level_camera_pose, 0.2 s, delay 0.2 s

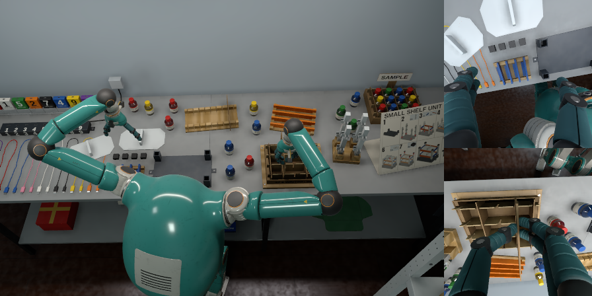R 193 1384 884, -6 100 4, -100 -5 -1, 0, tips 0 -8 145, 12 7 146, -12 7 146. L -492 1303 982, 0 100 0, 96 0 -26, 126, tips 0 75 145, 12 -74 147, -12 -74 147. Base. Camera 1551, -4 82 57, 100 5 0
R548846471494600504400495499000t500500500i500500500m500500500 L377826496500600500596500474126t500500500i500500500m500500500 B500500500

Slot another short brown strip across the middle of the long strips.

R561852464494600505400495500000t500512495i500491496m500491496
